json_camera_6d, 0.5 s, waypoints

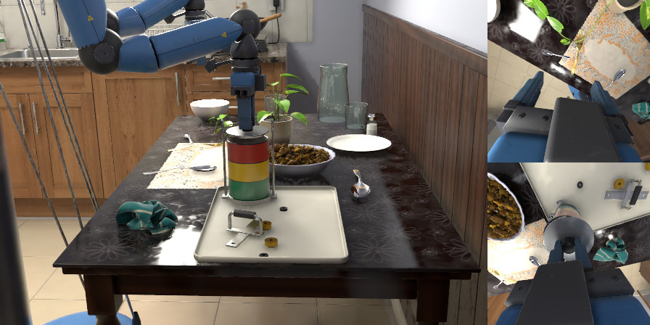R 7 -94 1416, 3 96 29, -24 29 -93, 25. L -148 -329 1910, 3 96 29, 32 27 -91, 94. Base. Camera 525, -3 -96 -29
{"right": {"position": [0.007, -0.094, 1.416], "rotation": [0.971, 0.043, -0.235, -0.237, 0.289, -0.927], "gripper": 0.025}, "left": {"position": [-0.148, -0.329, 1.910], "rotation": [0.947, -0.120, 0.299, 0.321, 0.270, -0.908], "gripper": 0.094}, "base": [0.000, 0.000, 0.000]}

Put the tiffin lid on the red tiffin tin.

{"right": {"position": [0.009, -0.077, 1.429], "rotation": [0.971, 0.044, -0.236, -0.238, 0.286, -0.928], "gripper": 0.000}, "left": {"position": [-0.148, -0.329, 1.909], "rotation": [0.947, -0.121, 0.299, 0.321, 0.271, -0.908], "gripper": 0.094}, "base": [0.000, 0.000, 0.000]}
